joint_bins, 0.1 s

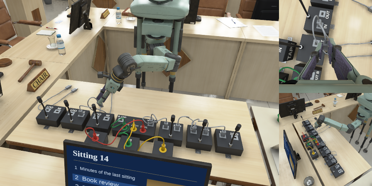R joints -27 102 73 64 66 84 38, 863 -183 128, 11 -53 -84, -98 -18 -1, 14. Torso joints 483. Base. Camera 1696 160 827, -79 -14 -60, -19 98 1

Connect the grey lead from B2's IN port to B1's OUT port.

130 122 123 117 123 129 145 0 128 128 128 128
